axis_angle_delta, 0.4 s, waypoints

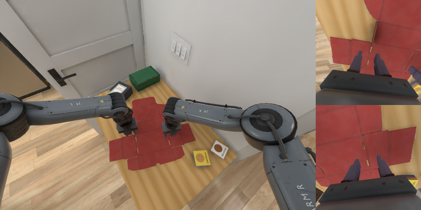R 532 -47 57, -1 0 -100, 29 -96 0, 50. L 510 174 87, 1 -3 -100, 29 -96 3, 36. Base. Head 4 55. Camera 232 5 769, 58 4 -82, 6 -100 0

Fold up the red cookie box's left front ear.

right position: 0.0 0.0 0.0
left position: -10.2 -1.0 -0.9; rotation: -0.94 -0.29 -0.16 2.7; gripper: 6.2
base: 0.0 0.0 0.0
head: -0.1 0.0
